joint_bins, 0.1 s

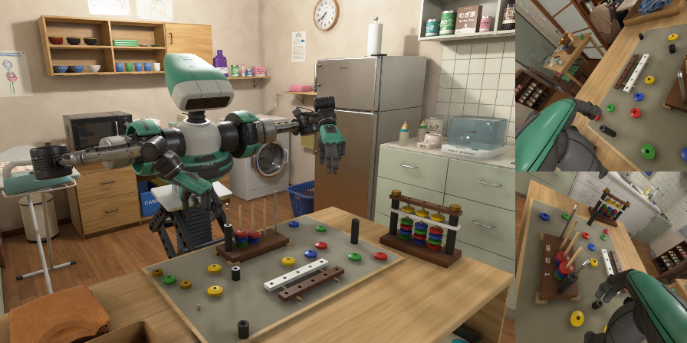R joints 109 78 -88 123 104 -61 -9, 446 -193 173, 0 1 -100, 59 81 1, 50, tips 15 14 124, 24 79 125, 6 80 125, -10 40 66, -22 39 59. L joints 112 80 -79 117 97 -73 10, 473 267 243, 0 0 -100, -87 49 0, 96, tips 15 12 123, 24 -105 124, 6 -106 125, -10 -40 67, -21 -39 59. Torso joints 206. Base. Camera 1298 -607 557, -78 56 -27, 59 81 -2

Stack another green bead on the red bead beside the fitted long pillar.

121 132 127 119 139 126 98 133 128 128 128 128 128 128 128 128 128 128 128 128 128 128 128 128 128 128 128 128 128 128 255 128 128 128 128 128 128 128 128 128 128 128 128 128 128 128 128 128 128 128
